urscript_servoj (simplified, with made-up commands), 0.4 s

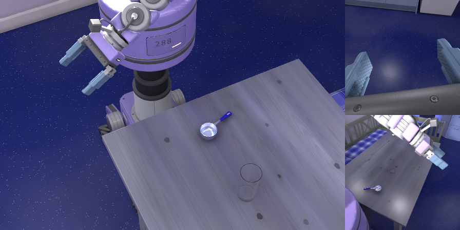R joints 26 5 -21 32 -50 7 -69, 415 -365 1258, 11 -86 -51, -96 -23 19, 94. Torso joints 220. Camera 1305 -509 2260, -54 25 -80, 42 91 0
servoj([0.4553, 0.0923, -0.3735, 0.5562, -0.8797, 0.1271, -1.2055])
rq_move(0)
set_torso([0.220])

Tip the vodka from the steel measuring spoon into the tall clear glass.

servoj([0.4437, 0.0950, -0.3683, 0.5551, -0.8749, 0.1285, -1.2027])
